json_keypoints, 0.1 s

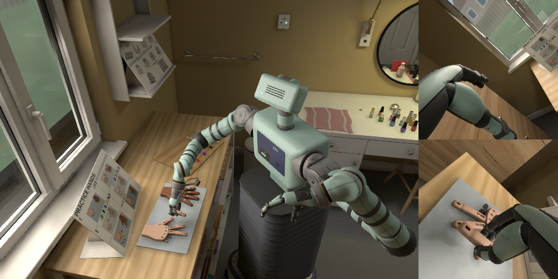R 492 -137 847, -1 0 -100, 81 59 -1, 13, tips 12 24 104, 18 49 105, 3 50 105. L 356 364 1250, 38 -17 -91, -82 38 -42, 81, tips 13 10 103, 18 -89 104, 3 -90 105. Base. Camera 783 802 1930, -37 -73 -58, -88 47 -3
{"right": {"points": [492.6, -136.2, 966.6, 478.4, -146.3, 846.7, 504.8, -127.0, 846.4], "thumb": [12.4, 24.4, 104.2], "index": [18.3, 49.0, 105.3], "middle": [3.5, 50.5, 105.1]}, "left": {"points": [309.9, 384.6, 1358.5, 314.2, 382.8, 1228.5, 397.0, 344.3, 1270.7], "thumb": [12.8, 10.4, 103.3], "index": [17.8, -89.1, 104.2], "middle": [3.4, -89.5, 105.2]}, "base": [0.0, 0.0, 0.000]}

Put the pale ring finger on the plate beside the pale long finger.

{"right": {"points": [517.7, -94.4, 962.2, 509.7, -100.6, 842.2, 525.2, -87.9, 842.2], "thumb": [13.7, 35.0, 101.4], "index": [17.0, 41.9, 102.8], "middle": [3.5, 48.3, 103.9]}, "left": {"points": [309.8, 384.7, 1358.5, 314.1, 382.9, 1228.5, 396.9, 344.3, 1270.7], "thumb": [12.7, 10.3, 103.3], "index": [17.8, -89.1, 104.3]}}
